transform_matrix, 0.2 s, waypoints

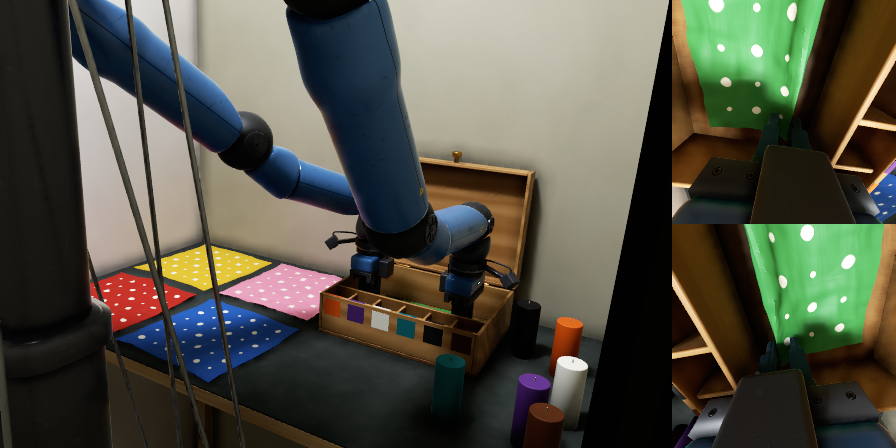R 599 -232 34, 1 0 -100, 100 0 1, 18. L 598 -31 34, 0 0 -100, -100 0 0, 18. Base. Camera -409 -519 527, 84 48 -27, 51 -86 4
right matrix: 0.004 1.000 0.005 0.599 1.000 -0.004 -0.002 -0.232 -0.002 0.005 -1.000 0.034; gripper: 0.018
left matrix: 0.000 -1.000 0.002 0.598 -1.000 0.000 -0.003 -0.031 0.003 -0.002 -1.000 0.034; gripper: 0.018
base: 0.000 0.000 0.000

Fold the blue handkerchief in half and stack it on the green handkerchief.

right matrix: 0.004 1.000 0.005 0.596 1.000 -0.004 -0.002 -0.233 -0.002 0.005 -1.000 0.034
left matrix: 0.000 -1.000 0.001 0.595 -1.000 0.000 -0.002 -0.031 0.002 -0.001 -1.000 0.034
